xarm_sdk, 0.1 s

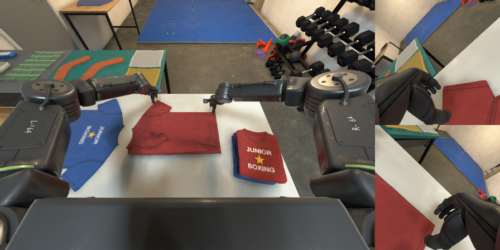R 592 -142 77, -11 0 -99, 99 1 -11, 42, tips 12 12 104, 18 67 105, 3 67 105, -11 67 103, -23 69 92. L 664 196 76, -7 0 -100, -100 0 7, 42, tips 13 -12 104, 18 -67 105, 3 -67 105, -11 -67 102, -23 -69 92. Base. Head 0 57. Camera 126 0 622, 55 0 -84, 0 -100 0
right.set_servo_cartesian([591.5, -142.2, 76.9, -173.6, -0.1, 90.8])
right.set_gripper_position(443)
right.move_thumb(12.2, 12.2, 104.4)
right.move_index(17.8, 66.7, 105.4)
right.move_middle(3.4, 66.9, 105.2)
right.move_ring(-10.7, 67.2, 102.6)
right.move_little(-23.5, 68.7, 91.6)
left.set_servo_cartesian([664.4, 196.4, 76.4, 175.8, 0.1, -89.9])
left.set_gripper_position(442)
left.move_thumb(12.8, -12.3, 104.1)
left.move_index(18.0, -66.9, 105.4)
left.move_middle(3.4, -66.8, 105.5)
left.move_ring(-10.7, -67.0, 102.4)
left.move_little(-23.2, -68.6, 92.1)
base.move(0.0, 0.0, 0.0)
head.move(-0.1, 56.7)

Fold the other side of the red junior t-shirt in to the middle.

right.set_servo_cartesian([591.3, -146.1, 61.0, -176.1, -0.1, 90.3])
right.set_gripper_position(431)
right.move_thumb(12.3, 11.9, 104.4)
right.move_index(17.9, 66.4, 105.4)
right.move_middle(3.2, 66.0, 105.2)
right.move_ring(-10.7, 65.2, 102.6)
right.move_little(-23.5, 68.6, 91.6)
left.set_servo_cartesian([673.3, 197.4, 61.4, 177.3, 0.1, -89.9])
left.set_gripper_position(439)
left.move_thumb(12.2, -11.9, 104.1)
left.move_index(18.0, -66.1, 105.4)
left.move_middle(3.4, -66.9, 105.4)
left.move_ring(-10.7, -65.9, 102.4)
base.move(-0.1, 0.0, 0.0)
